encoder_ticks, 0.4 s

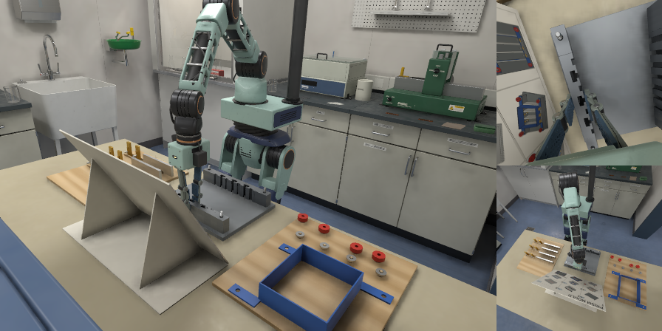R joints -21 53 5 82 -6 45 118, 563 232 49, 0 -1 -100, -100 0 0, 24. Torso joints 439. Base. Camera 1093 862 521, -71 -58 -40, -64 77 3
1812,2653,2100,2979,1984,2563,3385,24,439,0,0,2048

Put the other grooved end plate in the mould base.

1811,2656,2099,2975,1984,2564,3385,35,439,0,0,2048
